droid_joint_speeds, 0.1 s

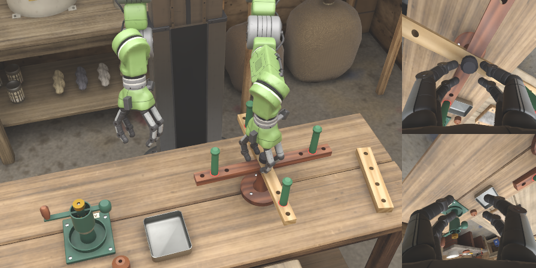R joints 11 -22 34 119 124 144 60, 424 -261 1001, 34 -6 -94, 58 80 16, 55, tips 19 -35 146, 18 36 147, -18 35 146, -18 -35 147. L joints -18 7 52 47 131 134 -5, 544 46 951, 0 0 -100, 90 44 0, 39, tips 18 27 147, 18 -28 147, -18 -27 147, -18 27 147. Torso joints 793. Base. Camera 1383 -349 2003, -67 18 -72, 26 97 0

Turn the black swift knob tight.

[0.00, 0.00, 0.00, 0.00, 0.00, 0.00, 0.00, 0.56, 0.000, 0.000, 0.000, 0.000, 0.000, 0.000, 0.000, 0.000, 0.000, 0.000, 0.000, 0.000, 0.07, 0.21, -0.40, 0.28, -0.10, 0.17, 2.03, 0.69, 0.000, 0.000, 0.000, 0.000, 0.000, 0.000, 0.000, 0.000, 0.000, 0.000, 0.000, 0.000, 0.000, 0.000, 0.000, 0.00]
